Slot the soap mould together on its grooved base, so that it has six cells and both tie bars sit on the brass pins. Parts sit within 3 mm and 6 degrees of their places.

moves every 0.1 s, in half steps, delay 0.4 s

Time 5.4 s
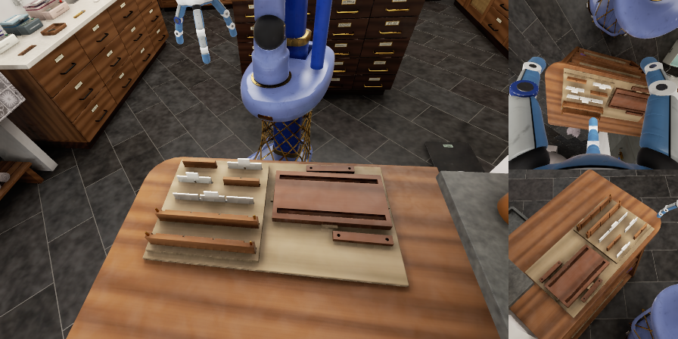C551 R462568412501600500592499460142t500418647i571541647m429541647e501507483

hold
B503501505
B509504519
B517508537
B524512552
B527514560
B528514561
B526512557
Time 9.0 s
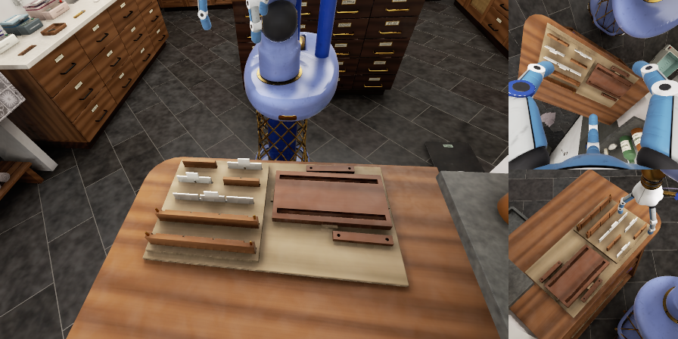C551 R488547382501600500599499487123t500431647i560535647m440535647e507491460

R469572450500540500500t500507500i490495500m509495500
R469574448498542500500t500508500i491494500m509494500
R469574448498544502500t500508500i490494500m510494500
R469576448498544502500t500508500i496497500m504498500
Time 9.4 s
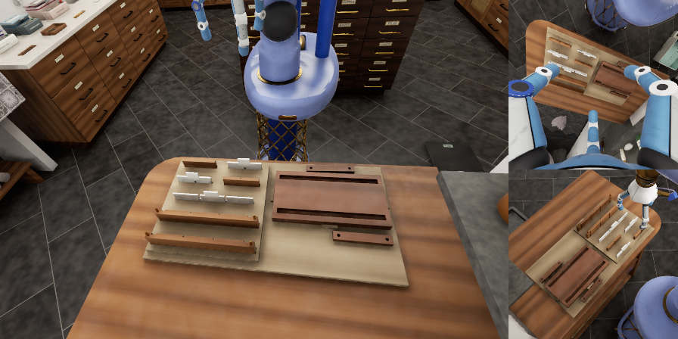C551 R484553375501600501595499470102t500438647i550529647m450529647e507491455

R469576446498542502500t500508500i495497500m505498500
R469576446498542500500t500509500m503498500
R469574448498542500500t500503500i494496499m506496499
R469576448498544502500t500515497i480488494m521488494
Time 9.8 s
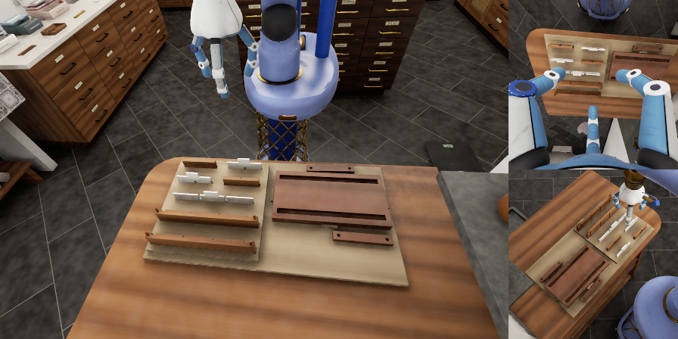C551 R478569365501600501581500442079t500447647i539522647m461522647e506492441

R469576448498542502500t500504500i500501500m500500499
R469576448498542502500i505503501m495503501
R467576446498544502500t500496501
R469576446498544502500
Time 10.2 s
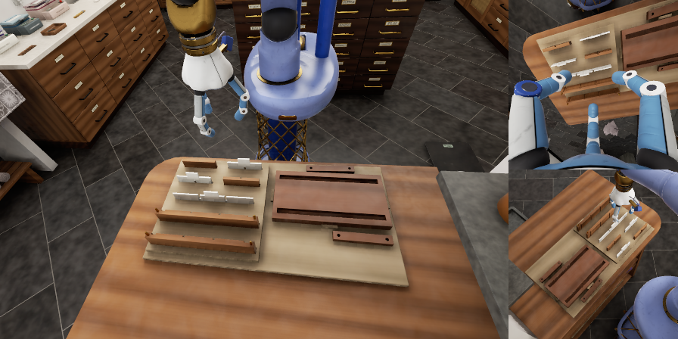C551 R471585353501600501559500419065t500456647i534519647m466519647e505497424

R469576448496542500500
R469576448496542500500e488560433
R469574448498542500500
R475568452498536502500
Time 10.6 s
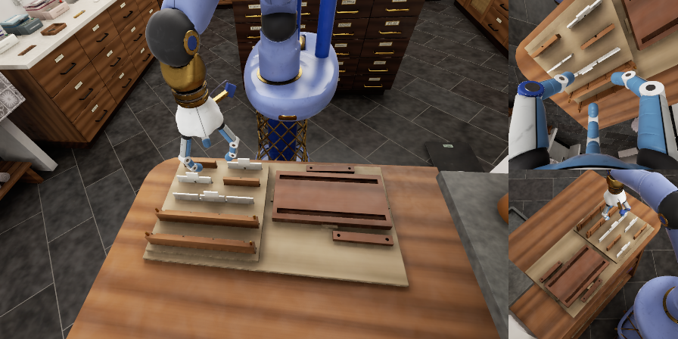C551 R464601342500600501531501405064t500460647i534519647m466520647e502506408

R476560461498530502500
R485540475498520502500
R493522486498512500500
hold
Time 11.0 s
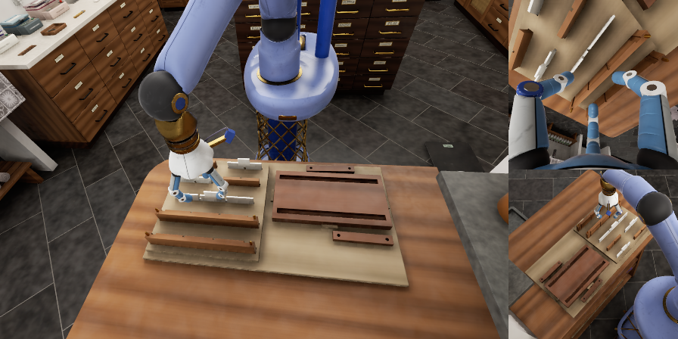C551 R458618331501600501500501400065t500459647i535520647m465520647e499519393

R498502500
hold
hold
hold
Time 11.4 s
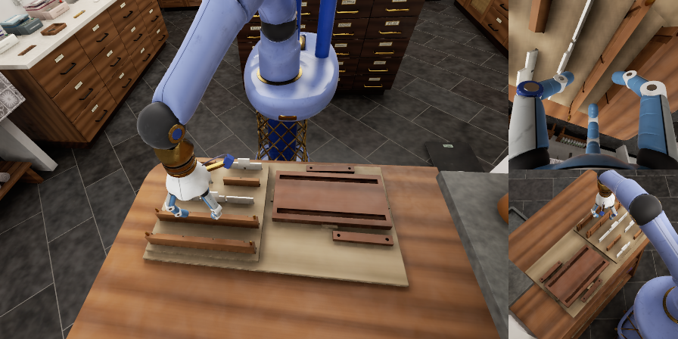C551 R455625326501600501487501401065t500459647i535520647m465520647e497527387

hold
R502498500
hold
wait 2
R500508500
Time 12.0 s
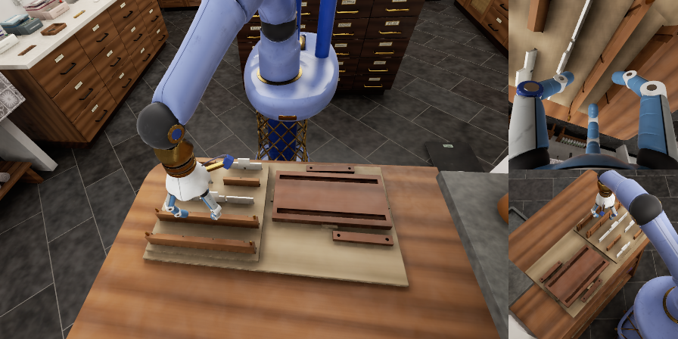C551 R455625326501600500487500401065t500459647i535520647m465520647e497528387

R502518500498502500500
R502534500
R500546500
R500540500
R500526500
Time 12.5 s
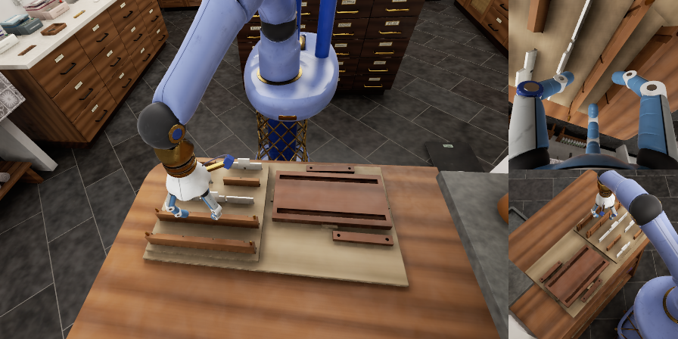C551 R455626326501600500487500401065t500459647i535520647m465520647e497528386

R500510500
R500504500
hold
hold
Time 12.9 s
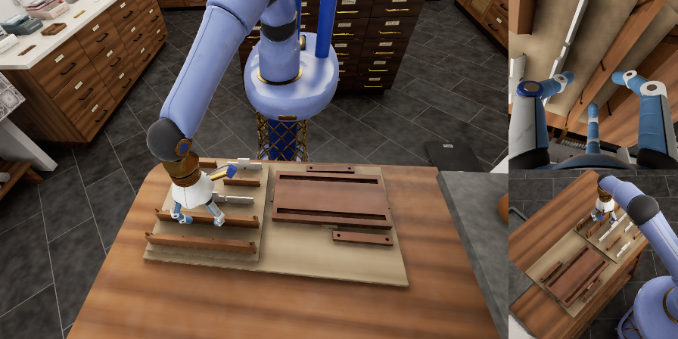C551 R456634326501600500486500401065t500459647i535520647m465520647e496531384

Rt500510500i491495500m509495500
Rt500514504
Rt500513504
Rt500516501
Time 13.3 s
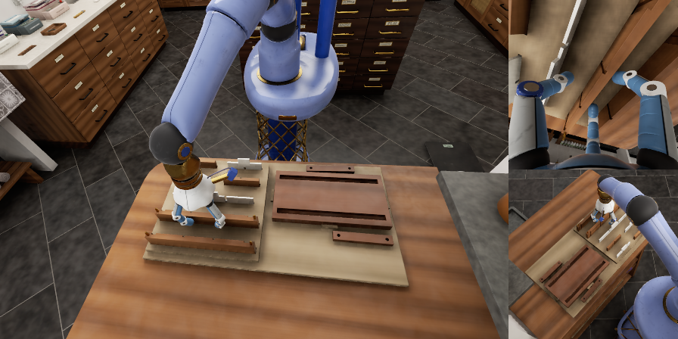C551 R456636326501600500486500401065t500459647i535520647m465520647e496532384

Rt500521497
hold
hold
Rt500507498
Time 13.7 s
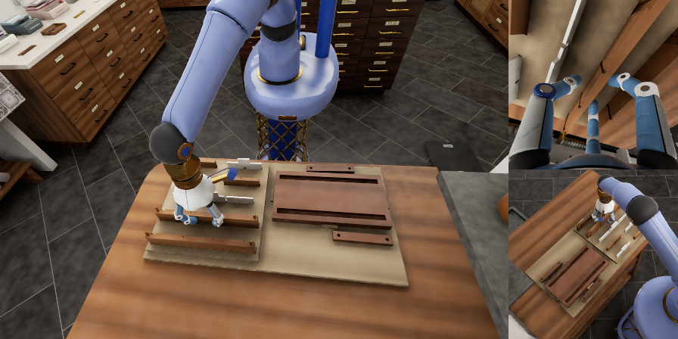C551 R456636326501600500486500401044t500472650i527515647m473516647e496532384

Rt500509496m500498500
Rt500511494i499497499m501496499
Rt500511493i499495499m501494499
Rt500511493i499493498m501492498
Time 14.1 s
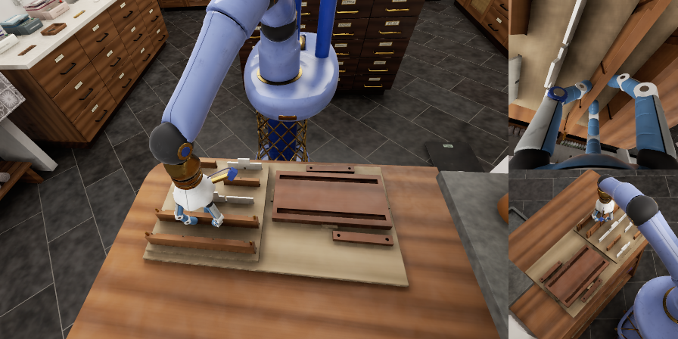C551 R456636326501600500486500401033t500489648i526516647m474516647e496532384

R500498500t500511493i499491498m501490498
R500488500
R500478502
R500464502
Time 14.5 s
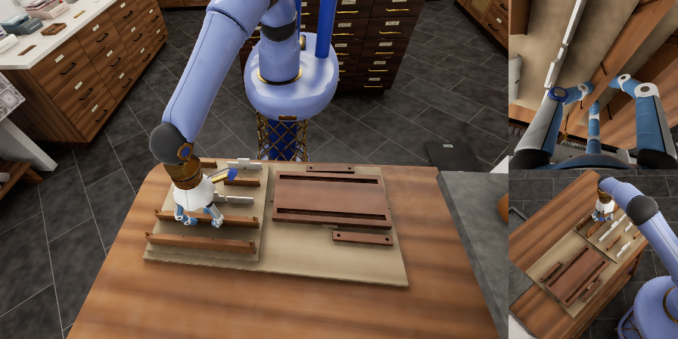C551 R456636326501600500486500401031t500492646i526517647m474517647e496532384

R504454500
R522464499
R546484501
R582496501
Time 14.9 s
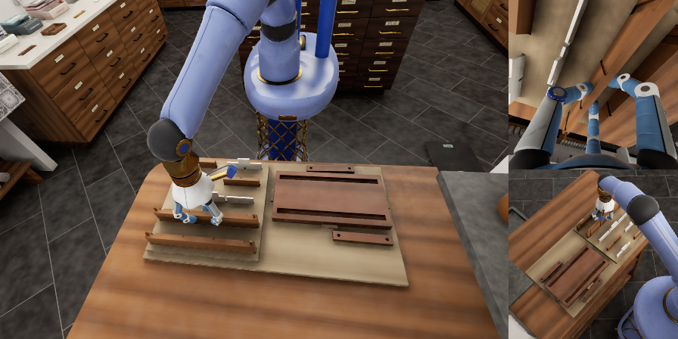C551 R456633326501600500486500401031t500491646i526516646m474516647e496531385

R612498501e570476510
R632498502502500502500
R638498502
R640500502
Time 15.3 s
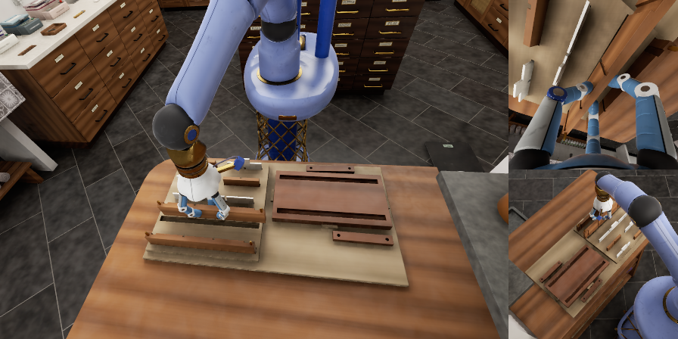C551 R463627326501600499486499401031t500491646i526516646m473516647e499526387

R640498502500500500500
R640498502
R638498504
R626498503500500500500
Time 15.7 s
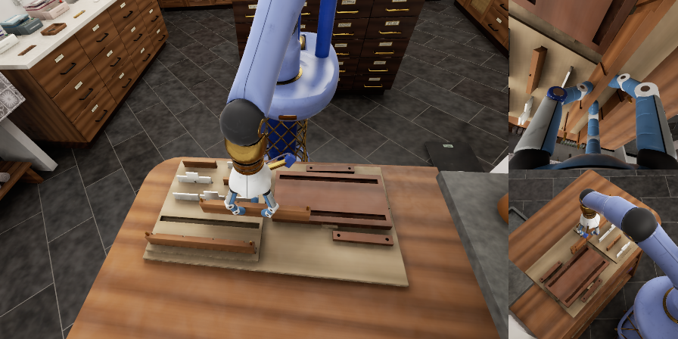C551 R491627327499600500486500401031t500491646i526516646m473516647e515521390

R608500502500500502500e557510513
R570500500e540510508
R536500500
R512498501
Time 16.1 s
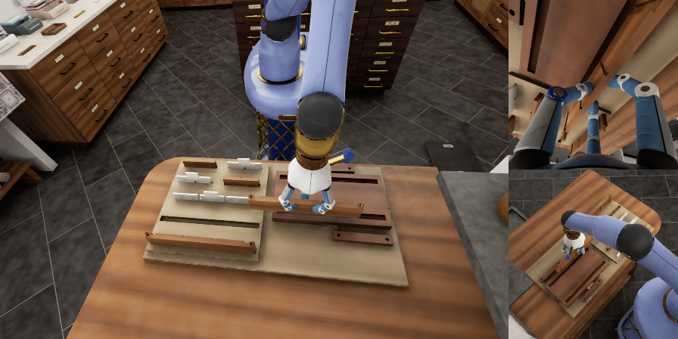C551 R520627328499600500486500401031t500491646i526516646m473516647e529519395

hold
hold
hold
hold
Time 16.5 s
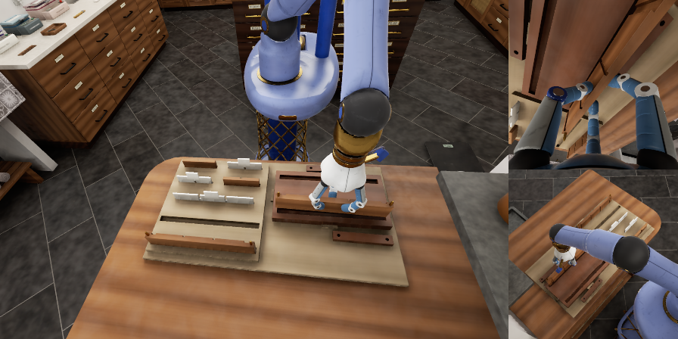C551 R533627328497600500486500401031t500491646i526516646m473516647e538521397

hold
R500510502492498502500
R500520504486496503500
R500518504490498501500
R500512500
R502508500
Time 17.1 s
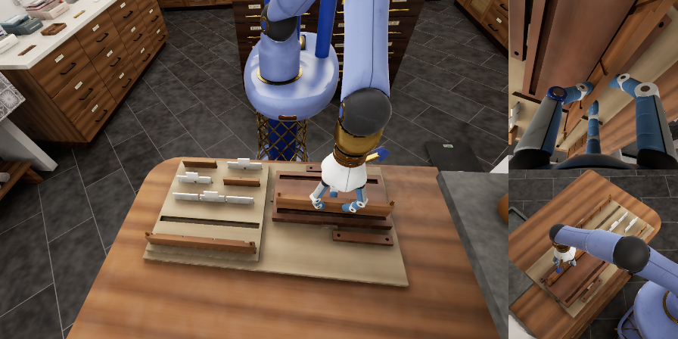C551 R533627328498600500486500401031t500491646i526516646m473516647e538521397

R508506500
R508506500
R504506498
R502506500498500498500
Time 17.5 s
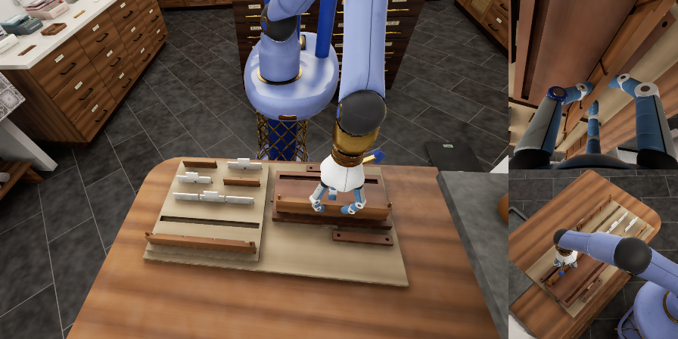C551 R533631328497600493487493401031t500491646i526516646m473516647e539520398

R502508500
R498508502500500496500
R498508500
R498504500
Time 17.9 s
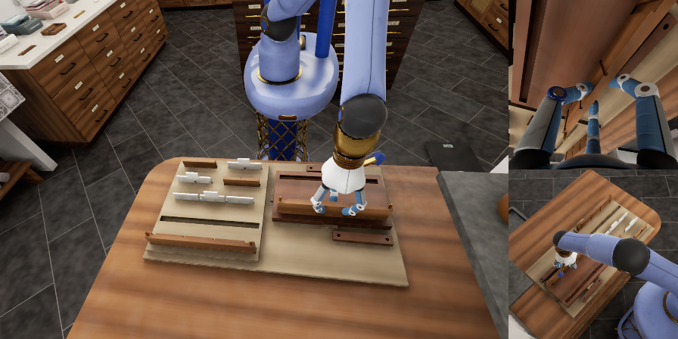C551 R534632328497600493487493401031t500491646i526516646m473516647e539521398

hold
hold
Rt500501500i500499500m500499500
Rt500501500m500499500
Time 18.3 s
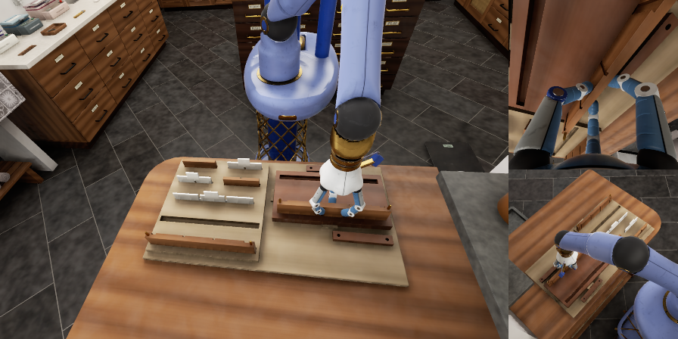C551 R534634328499600493487493401031t500491646i526516646m473516647e538521397

Rt500499500i501500500m499500500
Ri501500500
R500498500t500499499i502501500m498501500
R500496500t500498499i503501500m497501500
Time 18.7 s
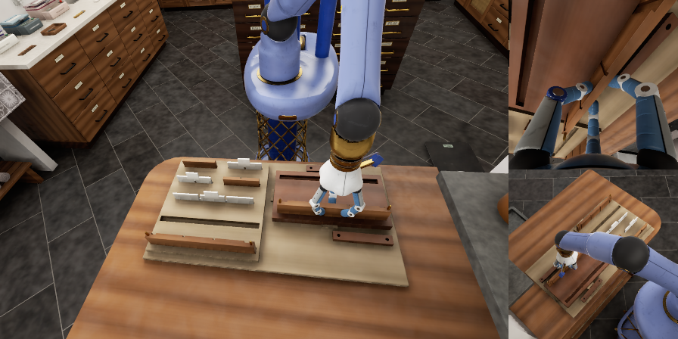C551 R534634328499600493487493401032t500490647i526517646m473516647e538521397

R500490500t500493500i506502500m494503500
R500482500t500481500i510505500m490505500
R500464500t500474500i514507500m487507500
R496446500t500478500m489505500
R482446497i506503500m494503500
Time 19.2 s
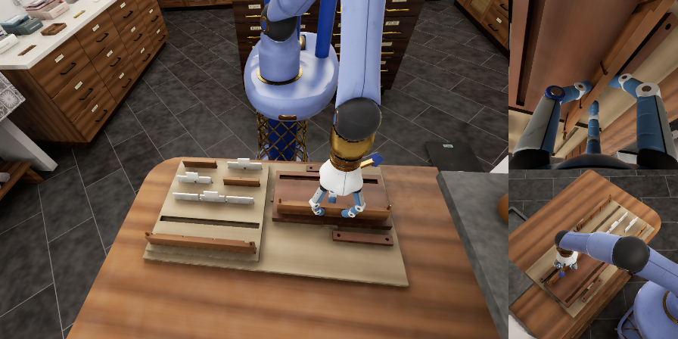C551 R534634328499600493487493401036t500488646i528518646m472518647e538521397

R464458494i501500500m499500500
R433476486502500500500i498498500m502499500
R403492478504500500500i497498500m504498500
R385500475504500498500i496498500m504498500
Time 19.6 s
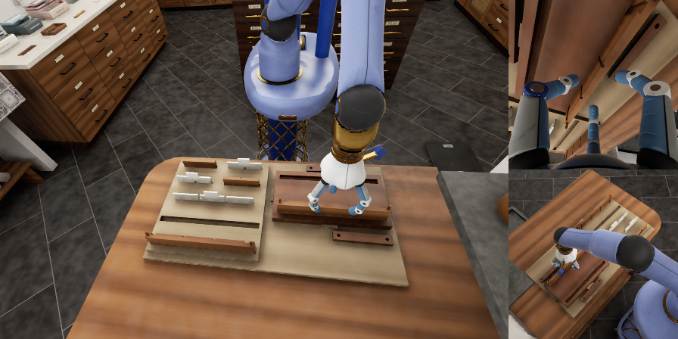C551 R534626328499600493487493401071t500464646i540524647m460524647e537517400

R377500473504500498500i496498500m504497500e446520465
R373500472i496497500m504498500e446526463
R375500473502500500500i497498500
R373500474502502500500
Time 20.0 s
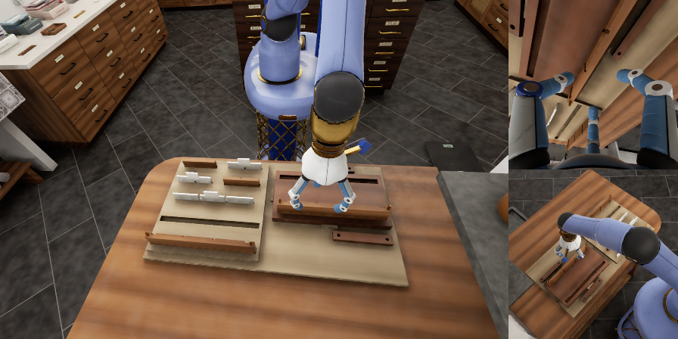C551 R520620325499600494487494401074t500459646i541523646m460523647e530516398

R375500475502502500500
R375502473502500500500
R377508473504500500500
R393522478
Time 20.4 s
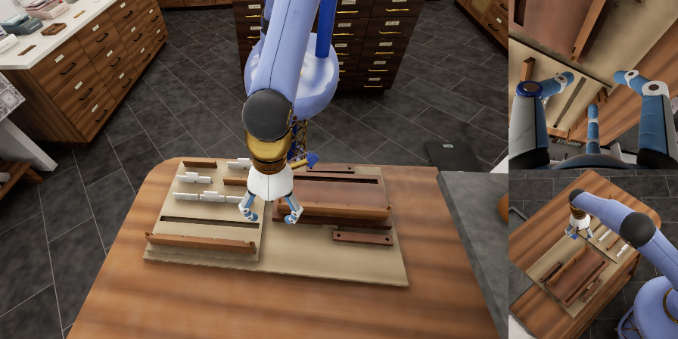C551 R494621319500600497487497401067t500459646i537521647m464521647e518521390

R411534483
R443530489
R470520492500500500500
R490510495
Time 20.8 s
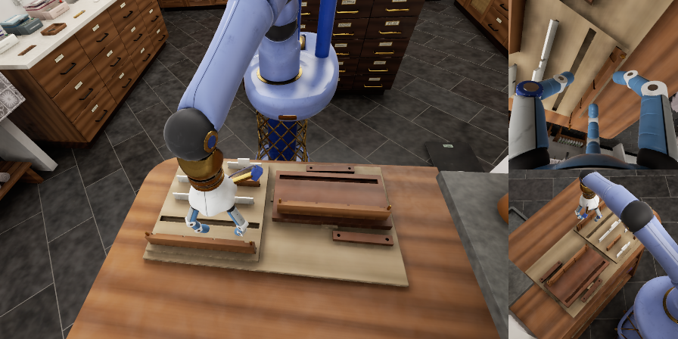C551 R467621313501600500487500401066t500459646i536521647m465521647e501532383

hold
hold
hold
hold
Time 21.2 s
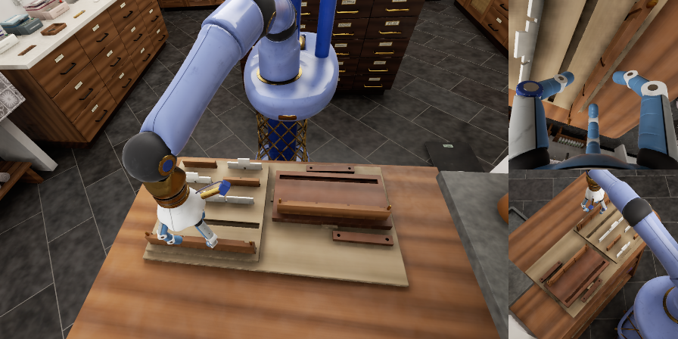C551 R454627311501600500487501401066t500459646i536521647m465521647e491543379

R502506500
R502514500
R500528500
R500536500
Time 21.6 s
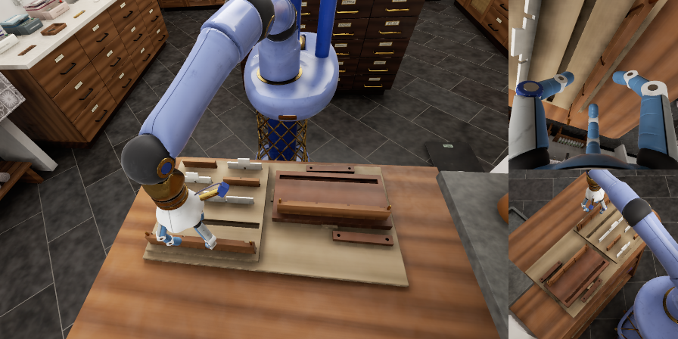C551 R453628310501600500487500401066t500459646i536521647m465521647e491544379

R500530500
R500520500
hold
R500502500
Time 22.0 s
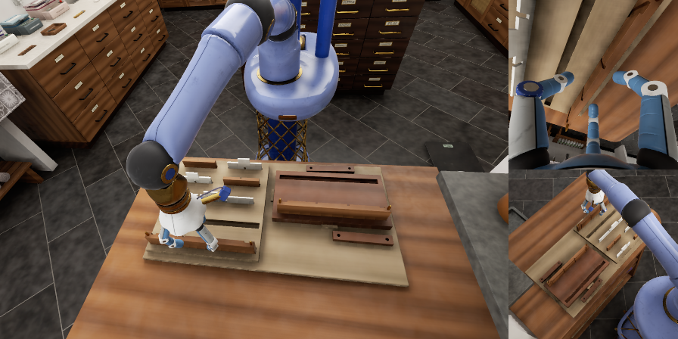C551 R453632310501600500487500401066t500459646i536521647m465521647e491545378

hold
hold
Rt500510500i492495500m509494500
Rt500513504i490495500
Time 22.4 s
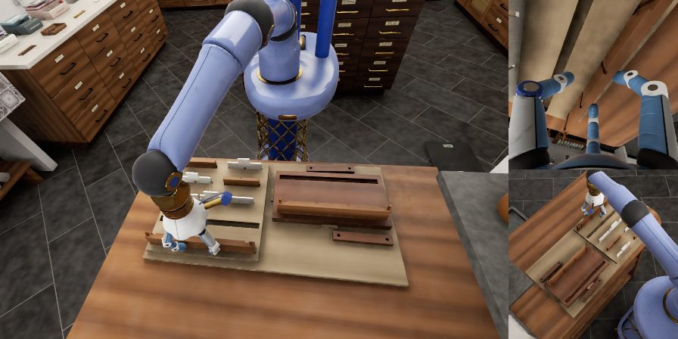C551 R454636310501600500487500401066t500459646i536521647m465521647e491547378

Rt500513504
Rt500515502
Rt500521497
hold
Rt500511497
Rt500506498i500499500
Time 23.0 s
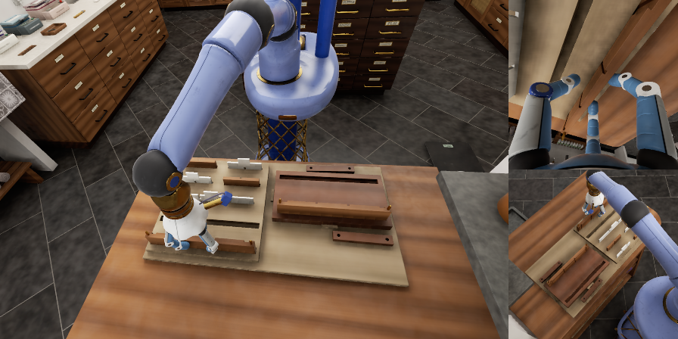C551 R454636310501600500487500401046t500471650i528516647m472516647e491547378

Rt500508497i500498500m501498499
Rt500510496i500496500m502497499
Rt500511495i500495499m502496498
Rt500512494i500493499m502494498
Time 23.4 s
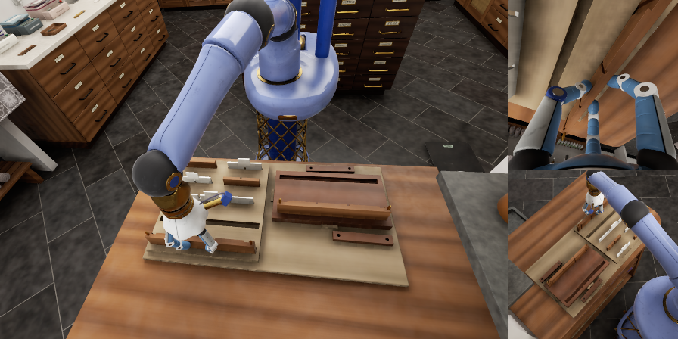C551 R454636310501600500487500401033t500489648i526516647m473516647e491547378

R500498500i500491499m502492498
R500490500
R500480500
R500456500
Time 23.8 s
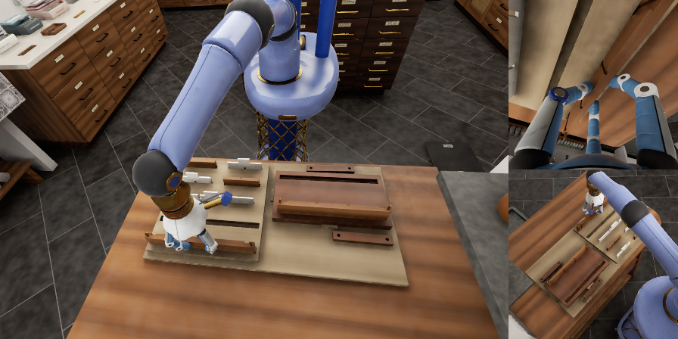C551 R454636310501600500487500401032t500491647i526517647m474517647e491547378

R502432502
R510420507500490500500
R523426513500476500500e523450517
R547448525500450500500
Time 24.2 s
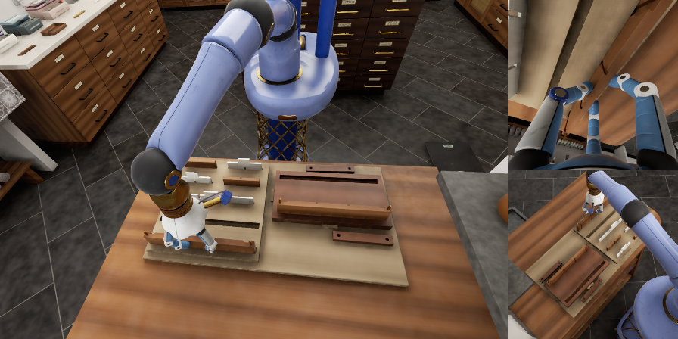C551 R454634310501600500487500401031t500492647i527517647m474517646e491546378

R570472536502424502500
R587486545502406502500
R595494550502398502500
R599498550502394500500
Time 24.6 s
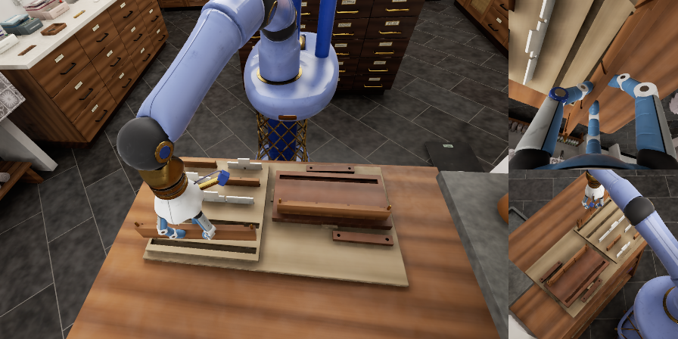C551 R456619311501600500495500400031t500492647i527516647m474517646e493537381

R601498550502392500500
R597498550502394500500
R599498552500394502500
R599500552500394500500
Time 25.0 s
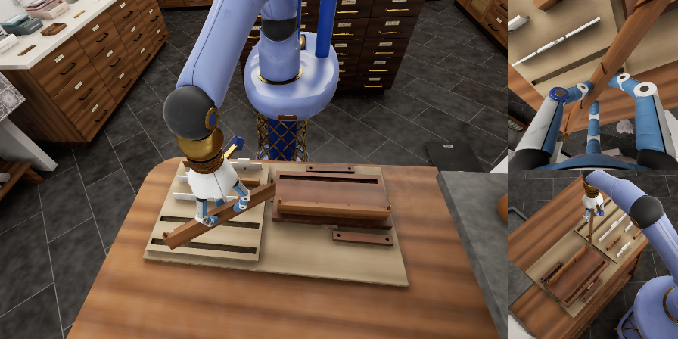C551 R473615321499600499556500417031t500492647i527516647m474517646e503521390

R599500552502394500500e520470539
R597500550502394500500
R597502548500396500500
R597512550500396498500
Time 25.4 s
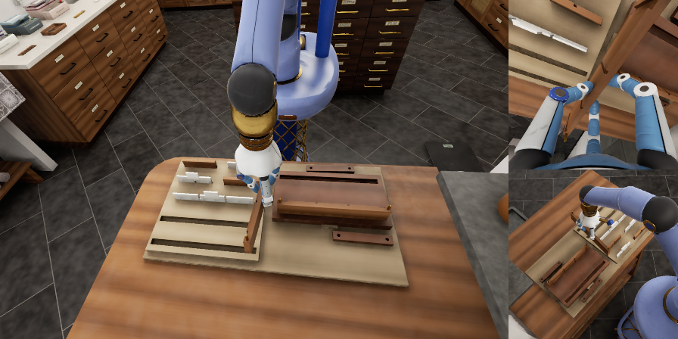C551 R494615332499600498598501483031t500492647i527516647m474517646e507510401

R595528548502398498500
R588544543502406498500
R574552538500420498500t500501499i499498499m500497501
R548542527500446498500i498497499m500495501
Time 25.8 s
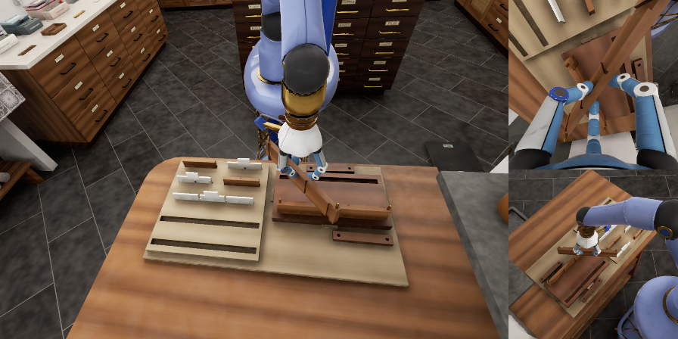C551 R516616343500600497581501558031t500492647i527516647m474517646e511504409

R525524514500472498500t500502498i498496498m500494501
R510510505500490498500t500506496m501493499
Rt500509495i498495498m501493498
R500498500500500500500t500511494i499495499m502494497
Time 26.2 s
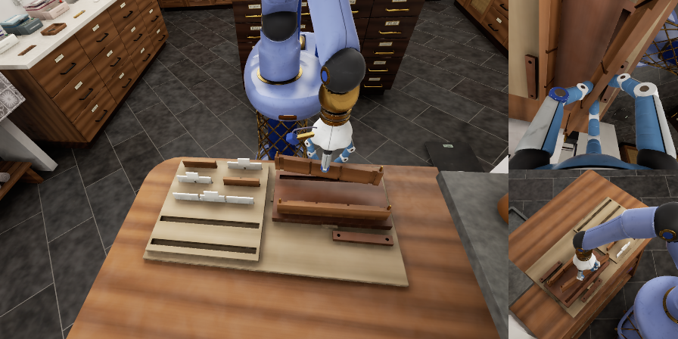C551 R534624352502600499525501597032t500491647i527516647m474517646e513505408

hold
R498500500
R498506502502498496500t500504500i501499501m501502500
R496512502502496494500t500506500i501498502
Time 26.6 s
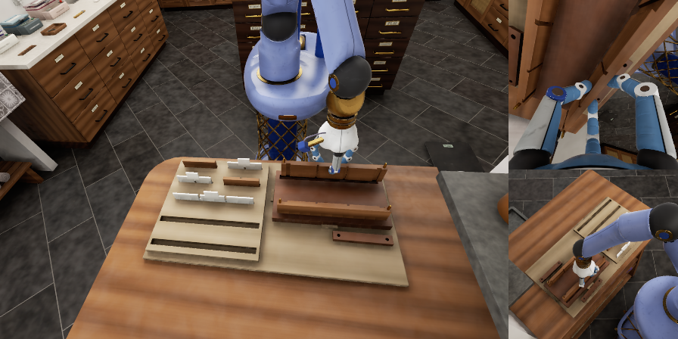C551 R538627354503600499512501599031t500489647i526516646m473514647e514506407

R496512500t500508500i501497502m502502501
R498512500t500510498i500495501m501499501
R498508502t500510495i499494499m501495500
R494506502t500509493i499493498m501490499
